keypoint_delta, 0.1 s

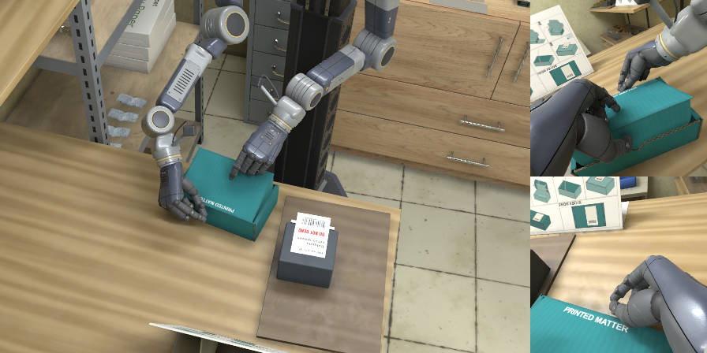R -69 1268 1021, 68 70 -20, -36 8 -93, 0, tips 15 42 123, 18 54 126, 6 44 68, -10 41 60, -21 40 54. L 13 1224 1135, -42 91 -4, 39 22 90, 23, tips 15 -24 124, 15 -81 126, 6 -43 74, -10 -40 67, -21 -39 59. Base. Camera 2174, 5 74 67, 100 -6 0

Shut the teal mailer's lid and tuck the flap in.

R487493496500500498500500498t500503499i500498499m500500500r499500499l500499500 L498503495510500525506508515t500506500i500509499m500500499r500500499l500500500 B500500500
